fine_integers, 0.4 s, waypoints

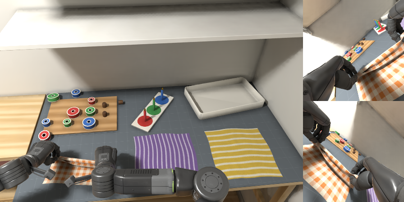R 599 -65 51, 35 2 -93, 93 6 36, 4, tips 16 44 121, 20 57 124, 4 68 124, -12 61 121, -28 90 109. L 641 122 50, 34 -9 -94, -90 25 -35, 0, tips 16 -43 121, 20 -57 124, 4 -55 124, -12 -53 122, -28 -55 109. Base. Camera 39 -187 855, 74 -8 -67, -10 -100 1
59856,-6509,5112,19625,20906,3826,398,1578,4362,12081,2047,5737,12449,448,6782,12426,-1226,6070,12149,-2773,9045,10881,64076,12157,4973,-17479,23104,-4164,0,1602,-4298,12121,2045,-5725,12430,391,-5526,12420,-1226,-5265,12187,-2801,-5541,10910,0,0,0

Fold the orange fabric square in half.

58348,-6029,3549,19430,20262,4444,0,1644,4620,11991,2017,5206,12260,447,6760,12392,-1232,6052,12150,-2754,9047,10894,62873,12539,3512,-16889,22909,-5021,43,1621,-4770,11938,2104,-5284,12316,402,-5365,12352,-1227,-5304,12189,-2793,-5599,10912,-26,38,2
